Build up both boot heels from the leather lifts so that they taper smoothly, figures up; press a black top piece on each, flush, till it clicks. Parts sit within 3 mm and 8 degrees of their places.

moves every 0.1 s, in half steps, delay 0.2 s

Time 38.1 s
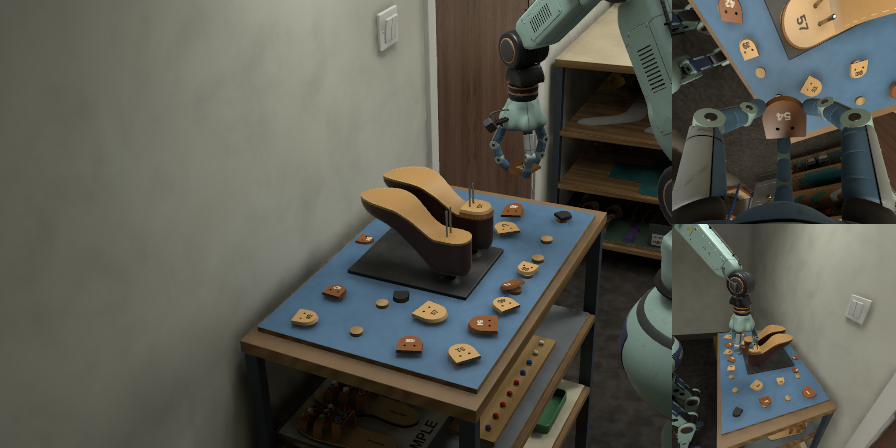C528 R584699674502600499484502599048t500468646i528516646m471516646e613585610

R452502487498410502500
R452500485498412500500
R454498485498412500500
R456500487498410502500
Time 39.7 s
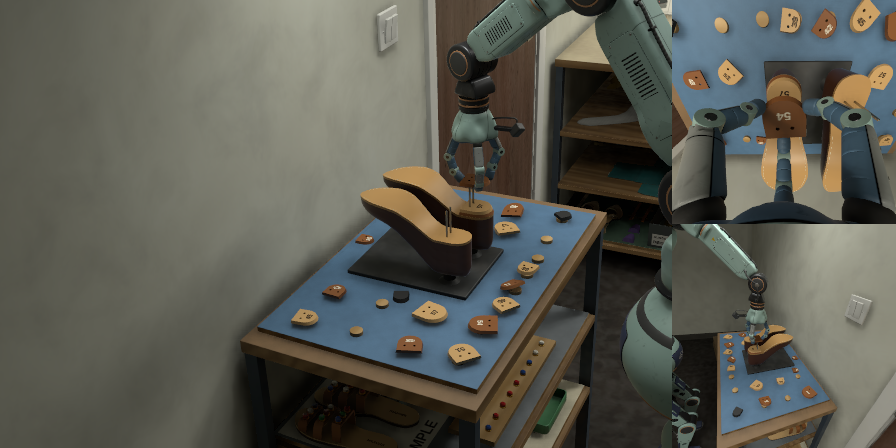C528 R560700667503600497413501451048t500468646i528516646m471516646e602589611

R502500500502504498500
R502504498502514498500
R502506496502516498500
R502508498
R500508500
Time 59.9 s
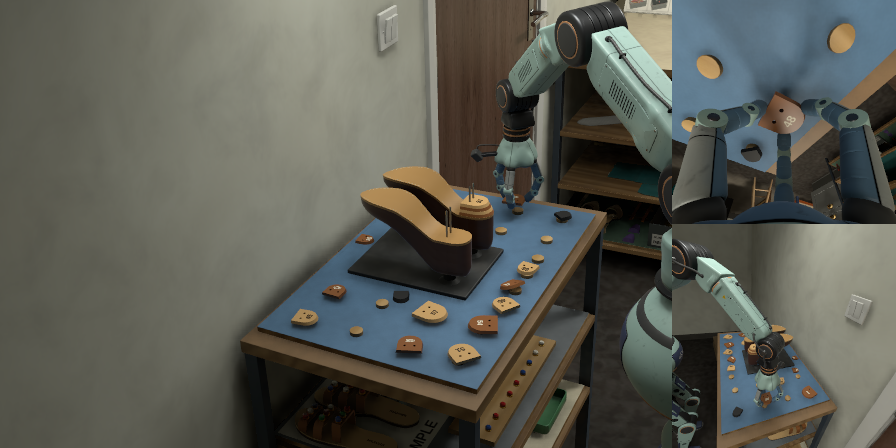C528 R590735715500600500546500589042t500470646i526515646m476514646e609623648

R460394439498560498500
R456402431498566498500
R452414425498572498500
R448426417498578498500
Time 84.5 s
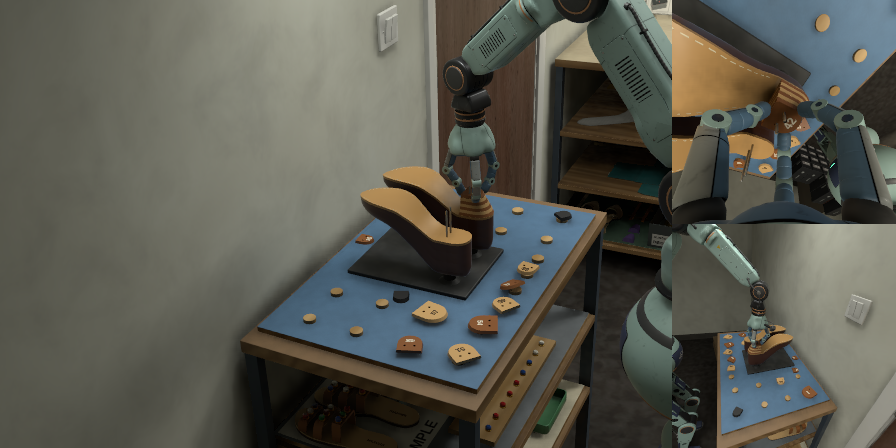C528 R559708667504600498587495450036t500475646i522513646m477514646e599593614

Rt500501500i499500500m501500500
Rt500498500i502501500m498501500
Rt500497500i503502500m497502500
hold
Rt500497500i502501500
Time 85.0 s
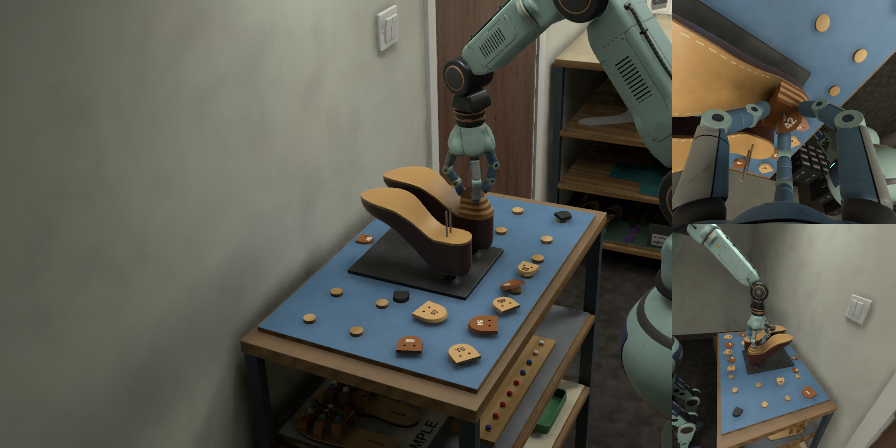C528 R559707668504600498587495450040t500473647i524514646m475515646e599593614

hold
Ri501501500
R500494500t500499500
R500484500i501500500
R500464500t500496500i503501500m497501500
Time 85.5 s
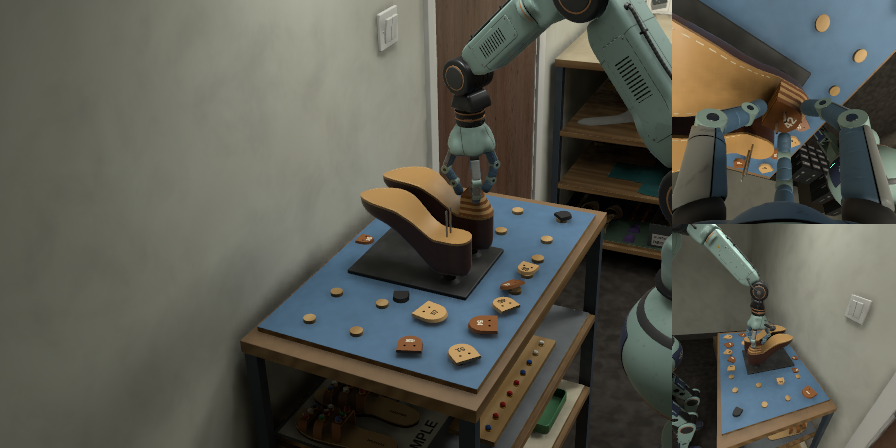C528 R559707668504600498587495450046t500469647i526516646m473516646e599592613

R500442500
R500438500
R500456500i501501500m499501500
R500474500
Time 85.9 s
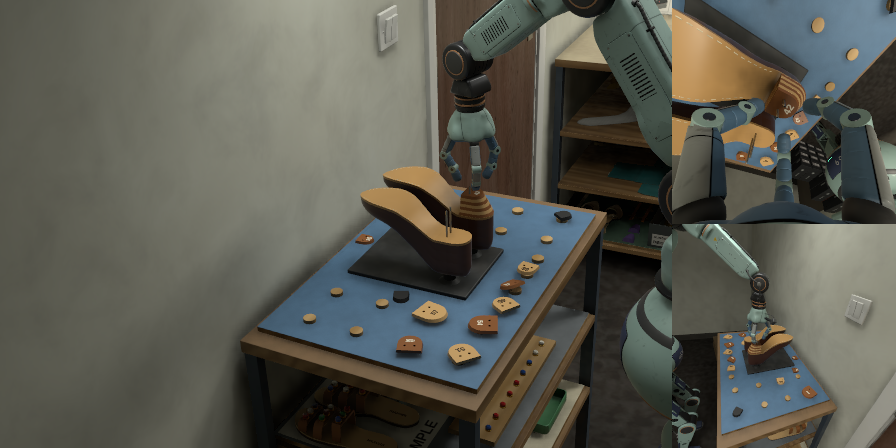C528 R559698668504600498587496450051t500466647i529517647m471517646e601590611

hold
hold
hold
B500499500
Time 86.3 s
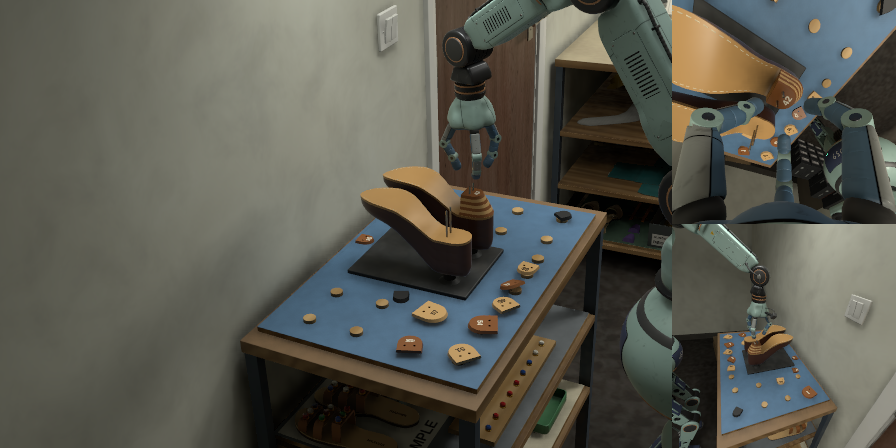C528 R559694667504600498587495450053t500465647i529517647m470517646e603588609

B500495500
B500489500
B500484500
B500478500
B500474500
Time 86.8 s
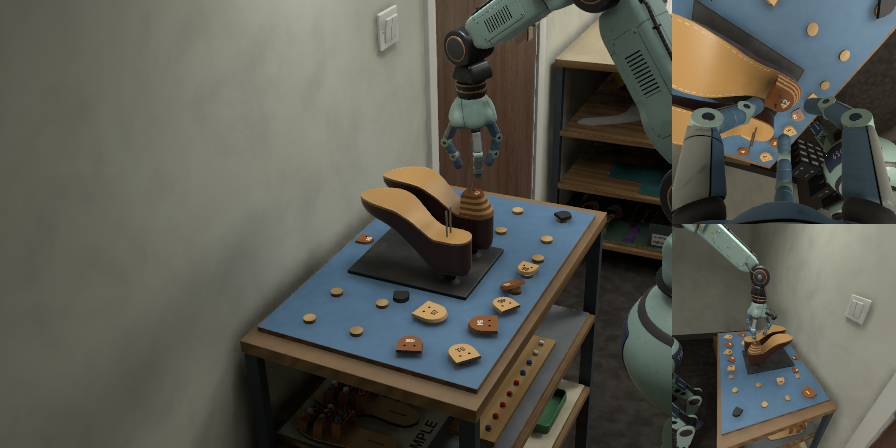C528 R560693670504600498586495450053t500465647i529517647m470517646e604588611

B500470501
B500467501
B501465500
B501464500
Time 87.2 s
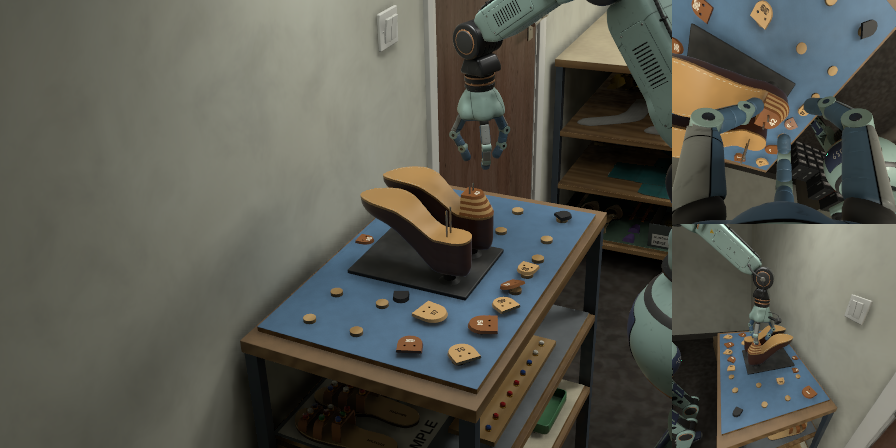C528 R566694680504600498587495450053t500465647i529517647m470517646e609588620

B500464501
B500464501
B500465500
B500468500
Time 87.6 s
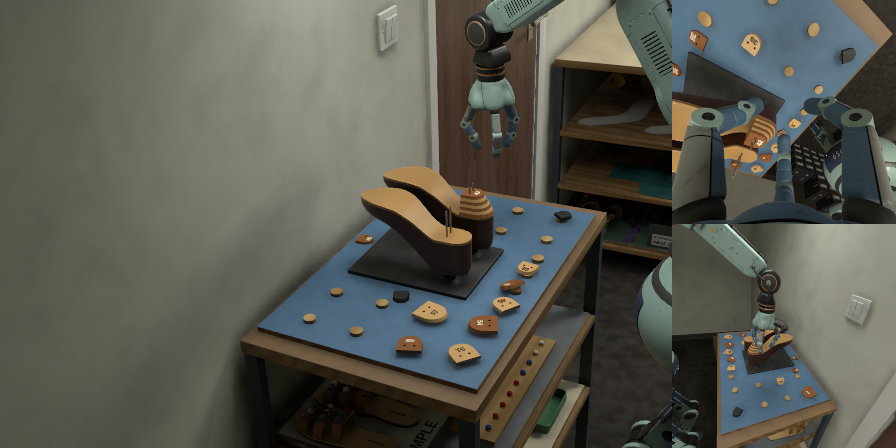C528 R574694693504600498587495450053t500465647i529517647m470517646e617588633

B500471500
B500475500
B500479500
B500484501
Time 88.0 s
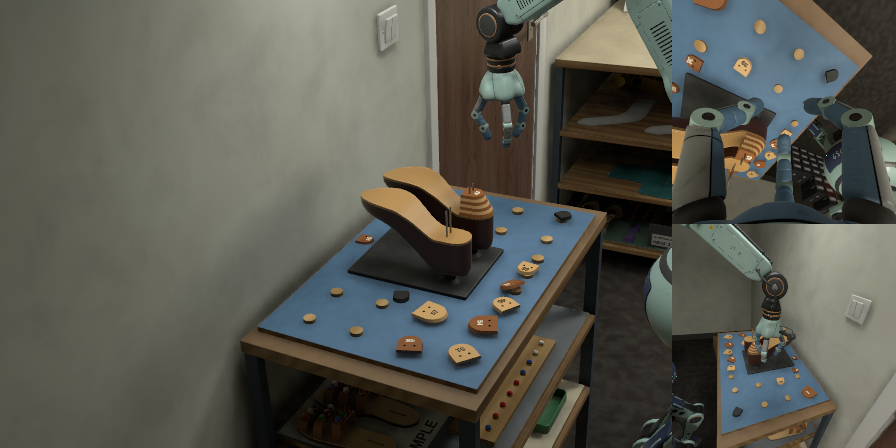C528 R581694705504600498587495450053t500465647i529517647m470517646e624588645

B500490501
B500496500
hold
hold
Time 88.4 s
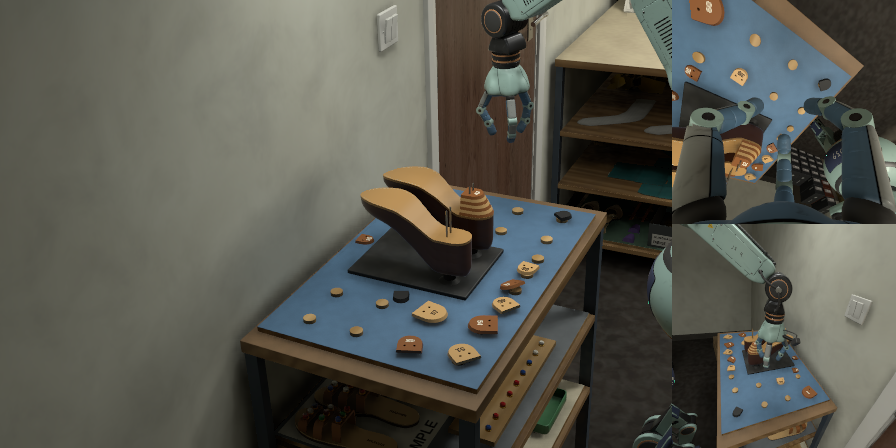C528 R584694710504600498587495450053t500465647i529517647m470517646e628588651

hold
hold
hold
hold
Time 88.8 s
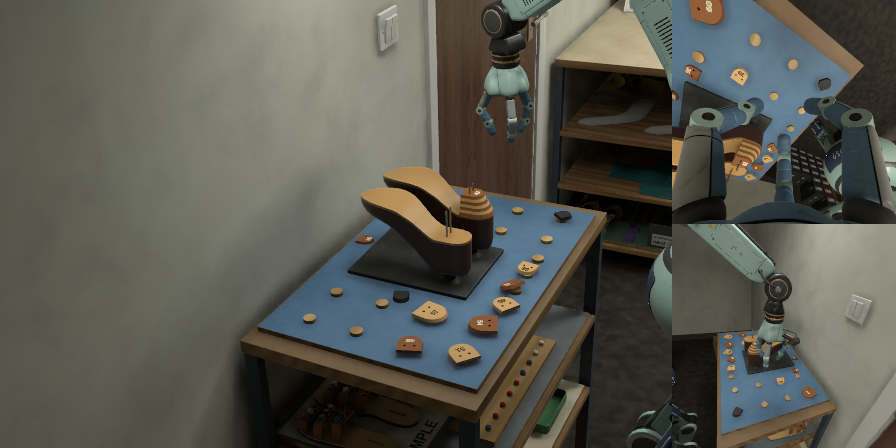C528 R584694710504600498587495450053t500465647i529517647m470517646e628588651

R500488500t500499500i502501500m498501500
R500480500500496500500
R500484500500484500500
R498494500498466500500
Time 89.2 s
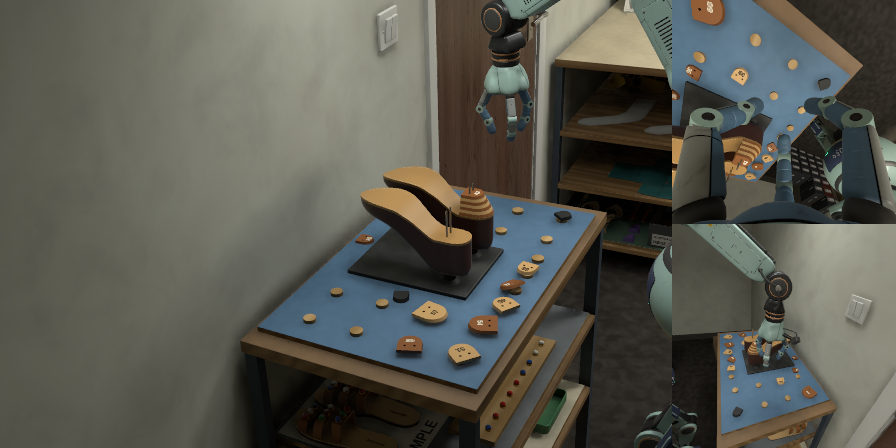C528 R584692710504600498587495451054t500465647i530518647m470518646e628588651

R494498500498444502500
R490500500498426502500
R488500498498418502500
R484502498498414502500
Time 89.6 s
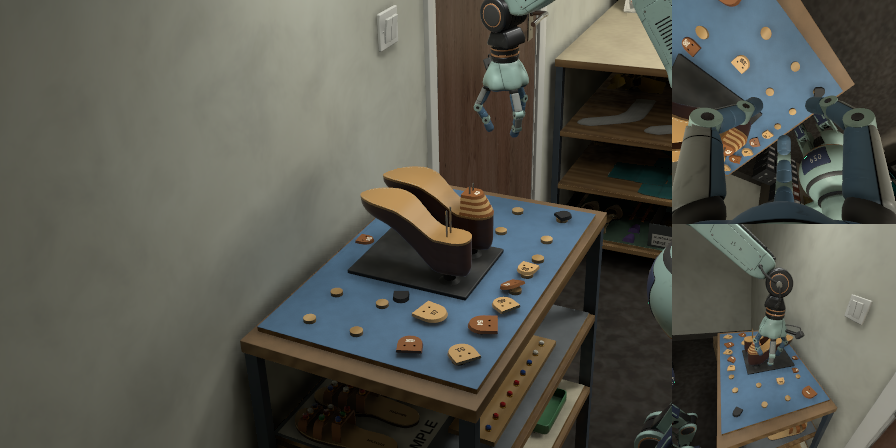C528 R583690710504600498598496480056t500464647i531518647m469518646e629587651

R478500499498414502500
R472500499498414502500
R470500499498416502500
R466500497498414502500
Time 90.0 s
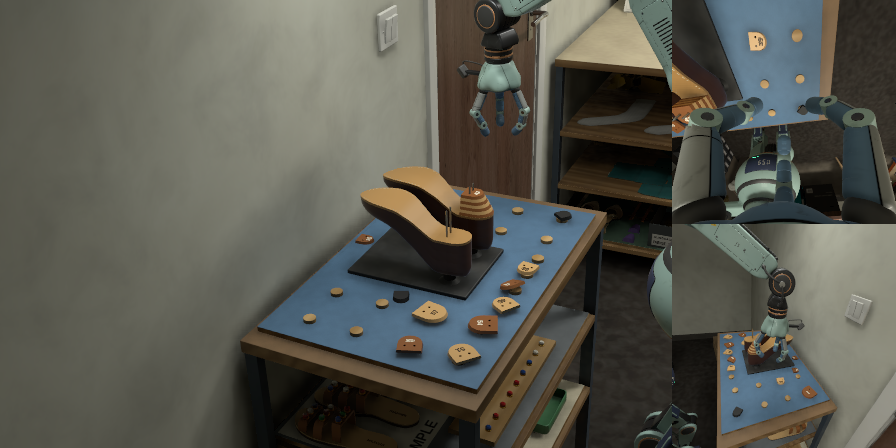C528 R579690710503600498590498542056t500464647i531518647m469518646e627588651

R464500499498412502500
R464500499498414502500
R464500499498416504500
R462500497498414502500
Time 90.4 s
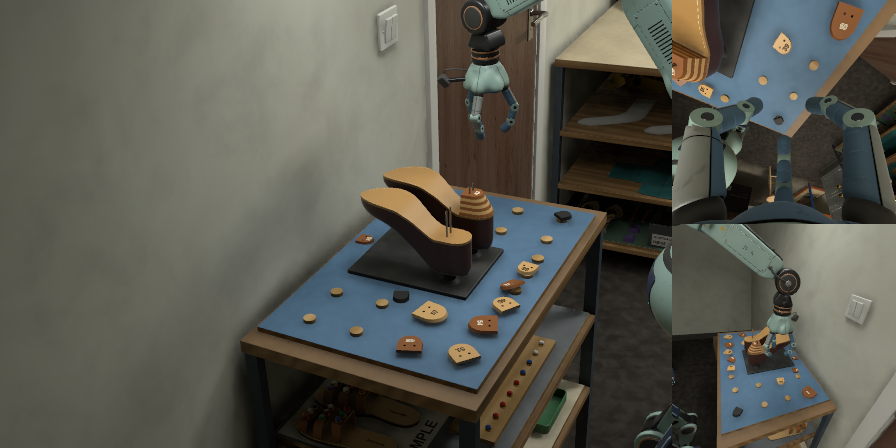C528 R571690709503600499539500592056t500464647i531518647m469518646e622591652

R464500497500416502500
R464502497500412502500
R468510499500412502500
R472524501500414502500
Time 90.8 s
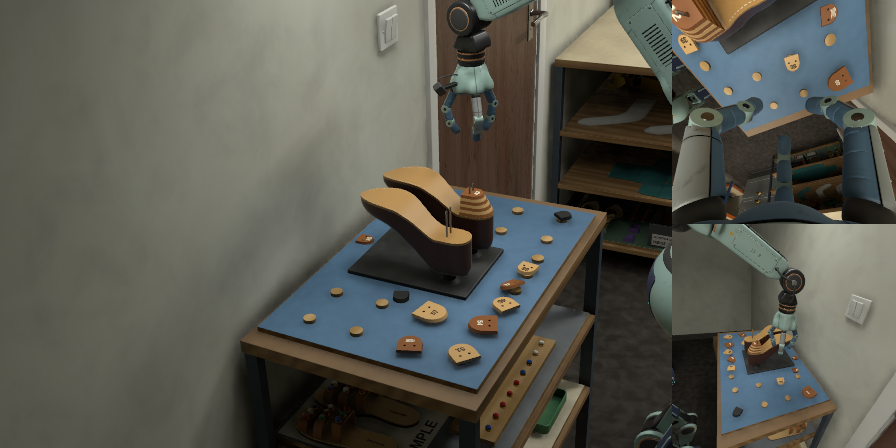C528 R564691709502600499484501599056t500464647i531518647m469518646e619593653

R476558501500414502500
R480592499500414502500
R486614498500418502500
R490622500500422502500
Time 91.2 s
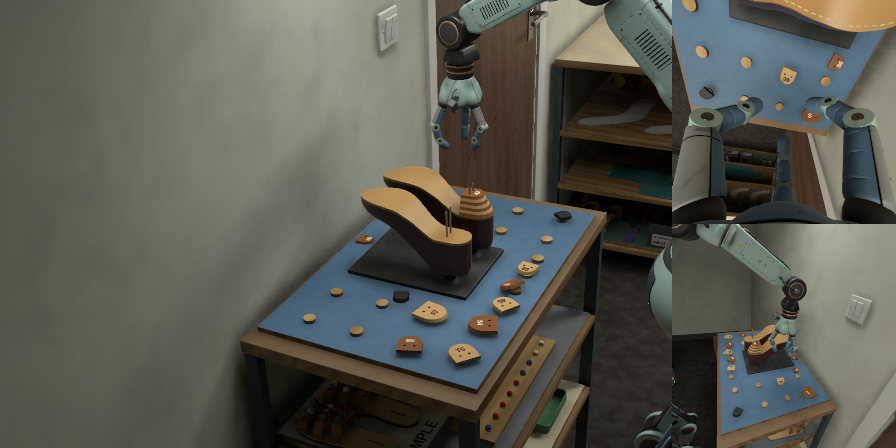C528 R558700709501600499427501569056t500464647i531518647m469518646e615597655

R494624500500434502500
R496614500500454500500
R498582500502476500500
R500548500
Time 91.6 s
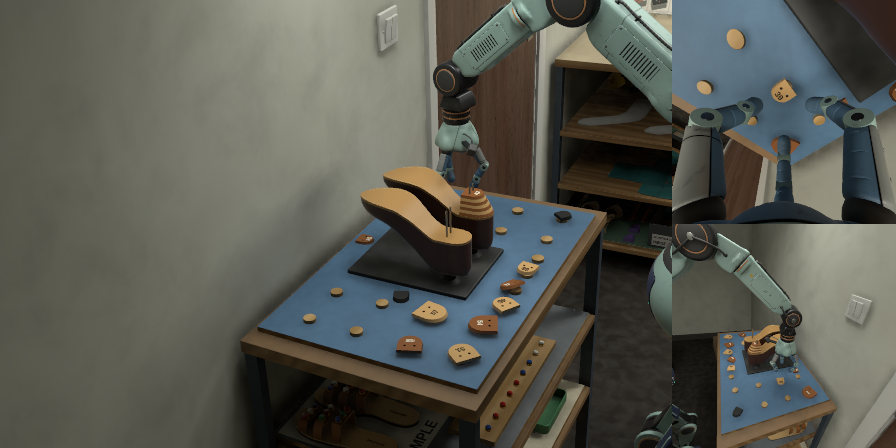C528 R556725709501600499403501523056t500464647i531518647m469518646e607608661

R502518498
hold
hold
hold
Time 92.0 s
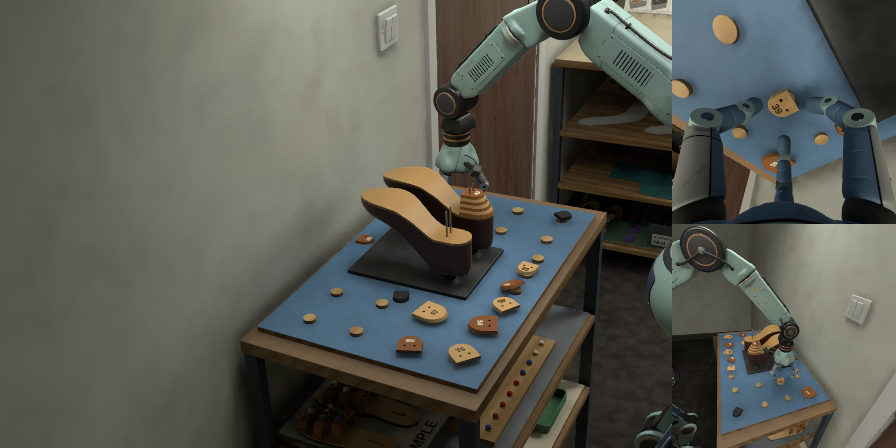C528 R556735708501600500401501517056t500464647i531518647m469518646e604615664

R500512498t500497500i502501500m498501500
R500524496
R498532496i502501500
R498532500
R500528500
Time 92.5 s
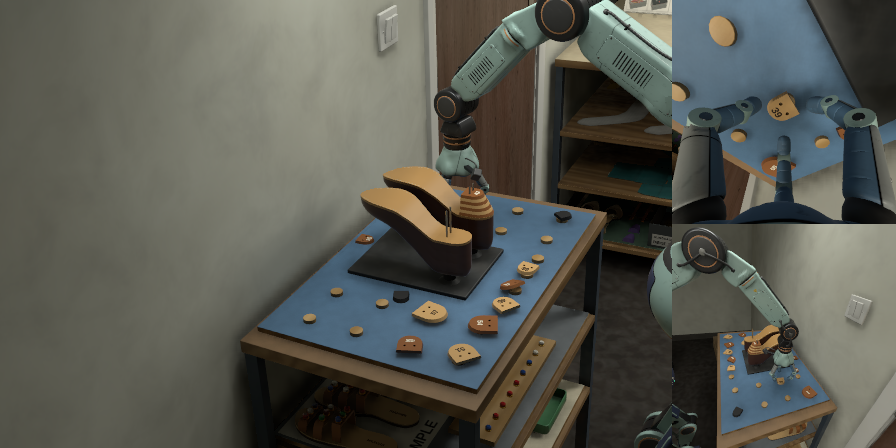C528 R556737708501600500401501517059t500462647i533519647m467519646e603616664

R500518500t500506500i495497500m505497500
R500508500t500512500i490494500m510494500
Rt500512500i490494500m510494500
Rt500505500i496498500m504498500
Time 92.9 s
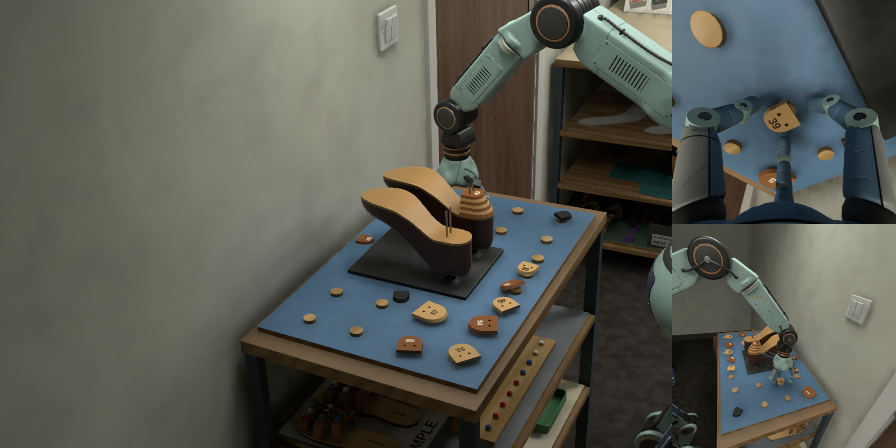C528 R556743708501600500401501517055t500465647i531518647m469518646e601620666

Rt500504498i495497498m505497498
Rt500507497i491495496m509494496
Rt500505498i494496497m507495497
Rt500505499i495497498m506496498
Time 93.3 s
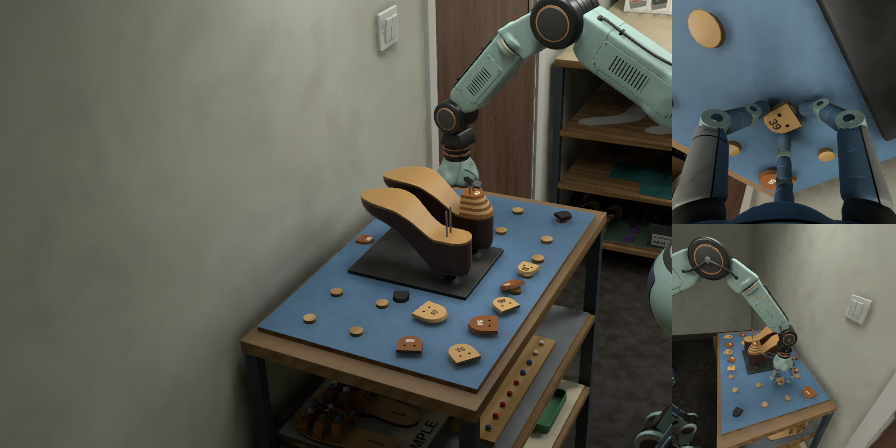C528 R556743708501600500401501517039t500473646i524514646m476515646e601620666

Rm506495498
hold
R500498500t500505498
R500486500
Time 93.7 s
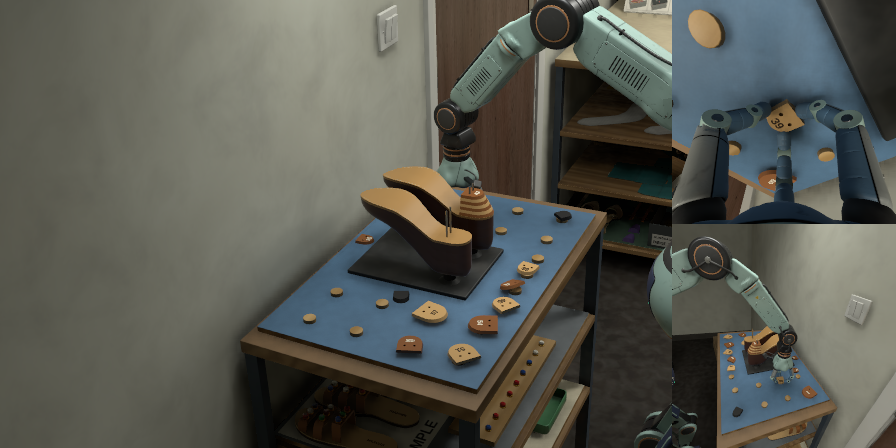C528 R556743708501600500401501517033t500475646i520512645m478513645e601620666

R500468500
R500430498500502500500
R502394494498506500500
R503378480498524500500i494497498m507495497
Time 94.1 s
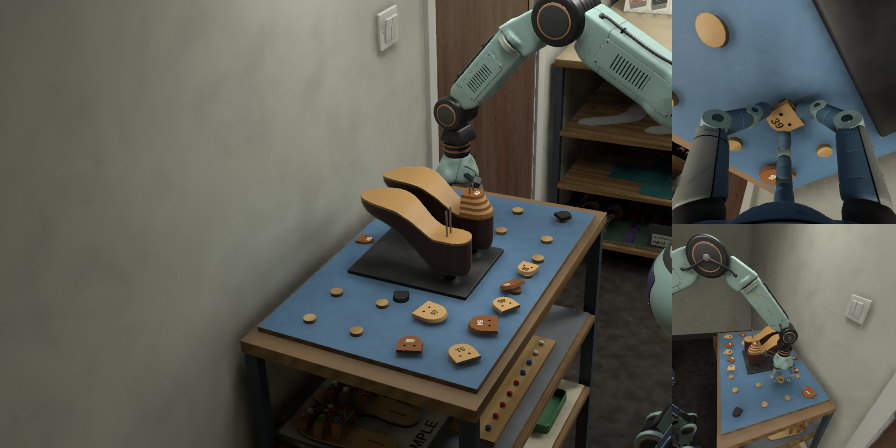C528 R556740708501600500401501517033t500475646i520512645m478513646e602617665

R503376462500544498500t500507498i493496498m508494497
R502382442500562498500t500508497i492495497m509493496
R506392424498574498500m510493496
R507416410498584496500i492495496
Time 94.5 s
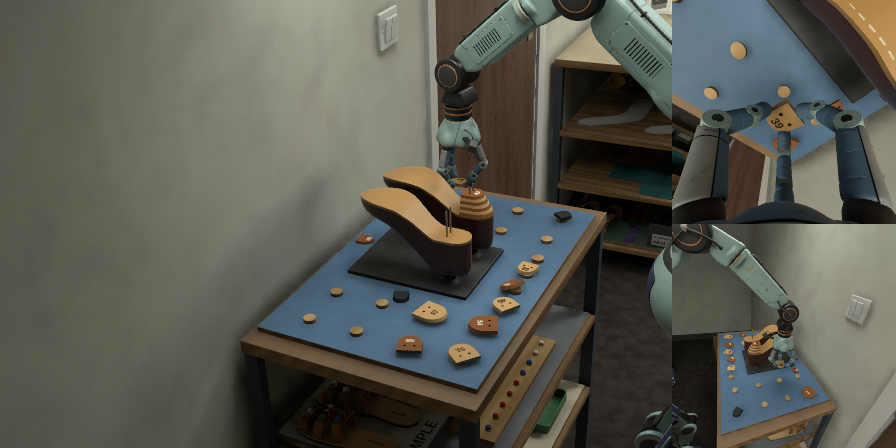C528 R556715704500600500406501534033t500475646i520512645m478513646e609603656

R507444404498590496500
R505474404498590496500t500508497
R505492406498588496500
R504502424498576498500
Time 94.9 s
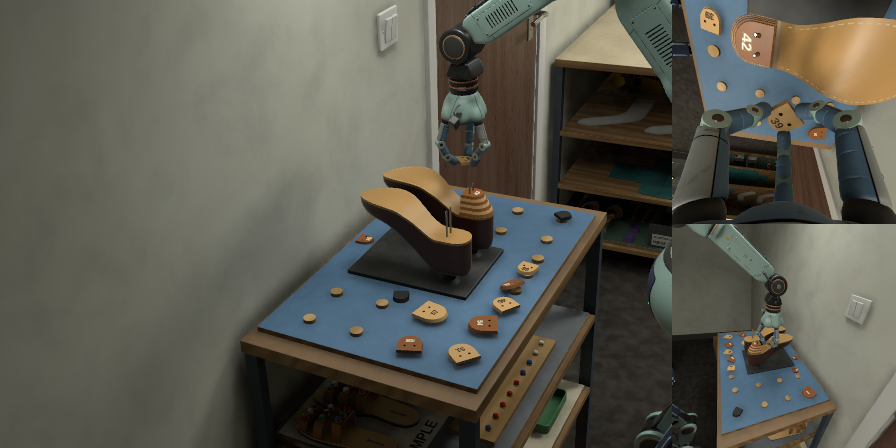C528 R558696683502600499449502586032t500475646i520511645m478512646e619588640

R502506446500562498500
R503516472500536498500
R502524490498514498500
R500520500t500506498i494497498m508494497
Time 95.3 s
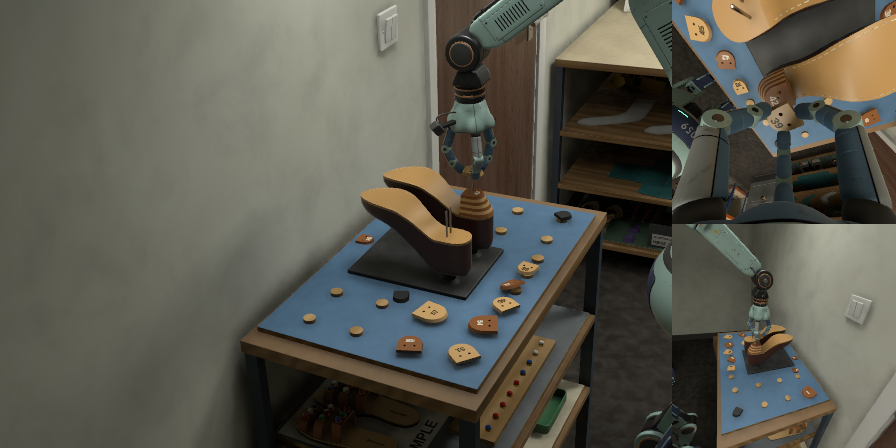C528 R559696669503600498495502600032t500475646i520511645m478512646e621585636

R498512500t500505498i496498498m505495497
hold
R500500500
hold
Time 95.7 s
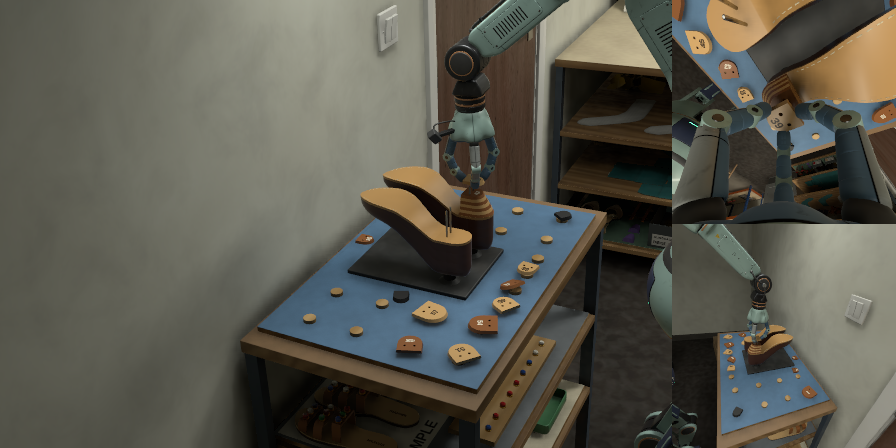C528 R559700668504600497501503600033t500475646i520511645m478512646e619586636

hold
hold
R498502500498502496500
R498502502496506492500
R496504504496508490500
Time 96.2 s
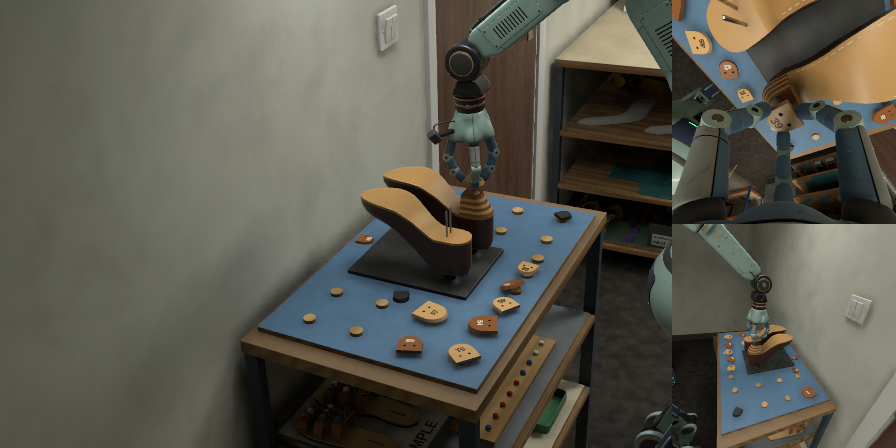C528 R559700668504600497501503600033t500475646i520512644m477512645e619586636

R496504504496506492500
R498506502498504494500i497497499
R500508500
R500508498500500500500
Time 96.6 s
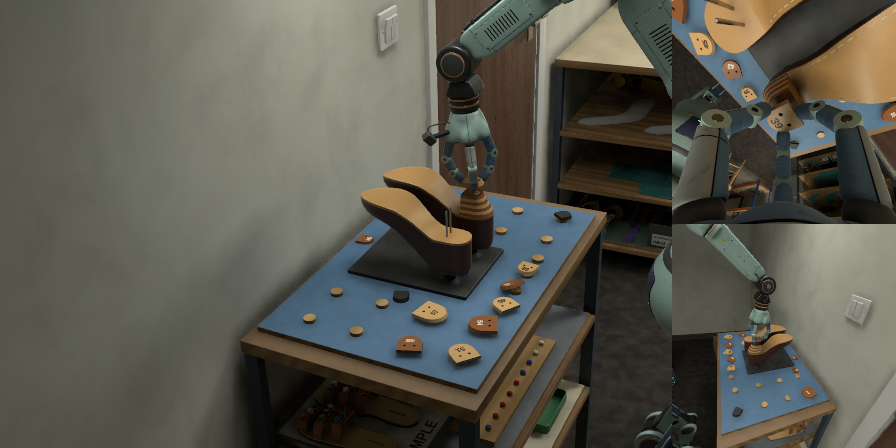C528 R558701668510599494506505600033t500475646i520512644m477512645e616589638

R500506500
hold
R500502500
R500504500
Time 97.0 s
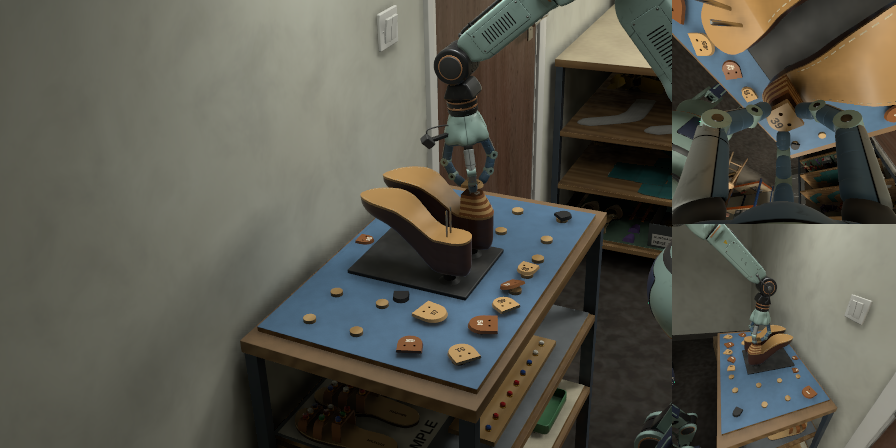C528 R558702668511599494506505600033t500475646i520511645m478512645e614590638

R500504500
R500506500
R500506500
R500508500i496497498m505496498
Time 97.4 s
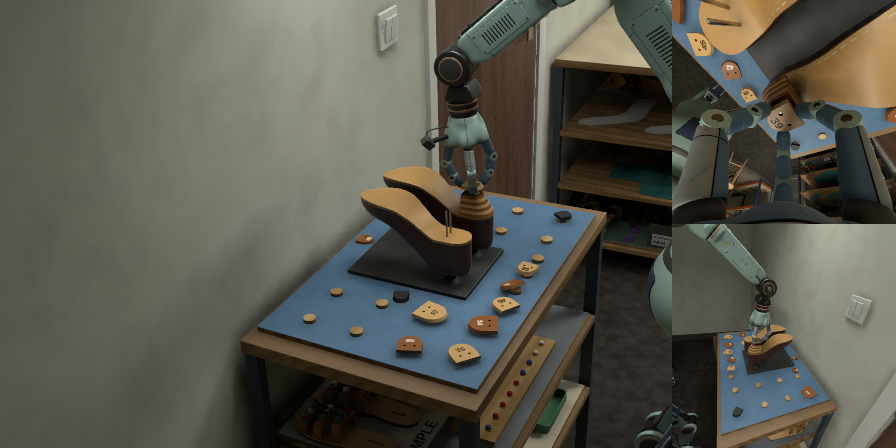C528 R558703668511599494506506600033t500475646i520511645m478512645e614590639

R500508500
R500508500
R500508500
hold
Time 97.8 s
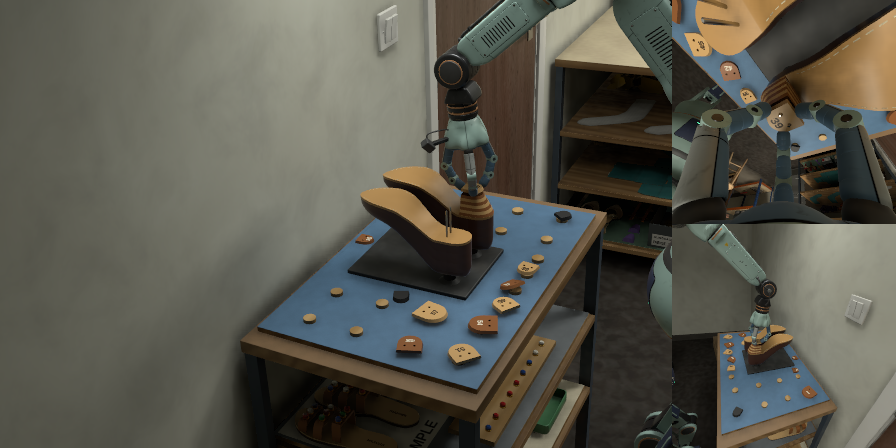C528 R558705668511599494506506600033t500475646i520511645m478512645e614591639

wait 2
Rt500503499i498498499m503498499
Rt500501500i499500500m501500500
Rt500498500i502501500m498501500
hold
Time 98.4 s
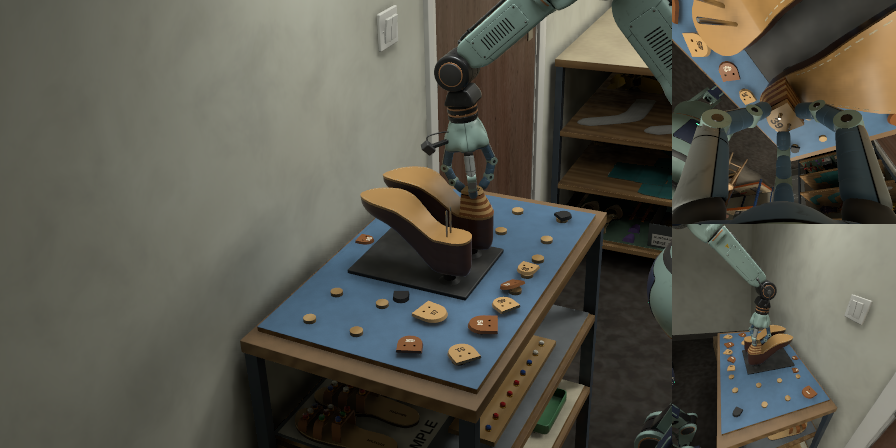C528 R558706668511599494506506600034t500475646i520511645m477513645e613591639

hold
Rt500499500i502501500
R500492500t500498500i502502501m499501500
R498478500i503502502m499501501
